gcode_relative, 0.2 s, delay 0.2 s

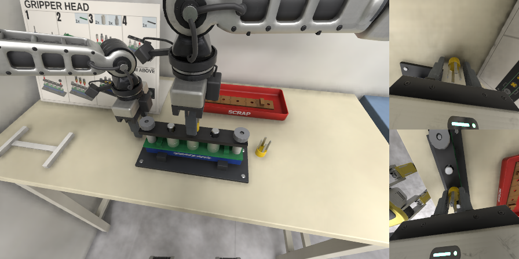R 365 7 983, 0 0 -100, 99 -15 0, 25. L 461 161 865, 0 0 -100, 99 -15 0, 46. Base. Head 1 49. Camera 118 1 1250, 65 1 -76, 1 -100 0

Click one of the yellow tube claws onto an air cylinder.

T1 G91 G1 X0.1 Y-0.2 Z-5.2 A0.0 B0.0 C0.0 S0.0
